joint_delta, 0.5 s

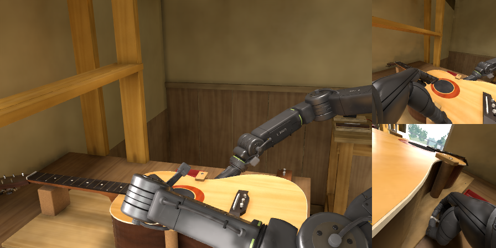R joints 72 34 -97 82 -102 30 -149, 580 -56 879, -15 32 -94, 90 44 0, 0, tips 15 29 90, 16 45 91, 5 36 60, -8 34 54, -18 33 48. L joints 58 47 -38 61 116 -76 -16, 597 270 1076, -25 -68 -68, -87 48 -16, 81, tips 13 10 103, 18 -89 104, 3 -90 105, -11 -90 102, -24 -88 86. Torso joints 766. Base. Camera 279 904 1479, 38 -87 -32, -92 -39 -4

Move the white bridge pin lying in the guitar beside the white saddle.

R510506503514498510510500t500502500i500498499m500500498r500500498l500500498 L500500500501500500500500 B500500500
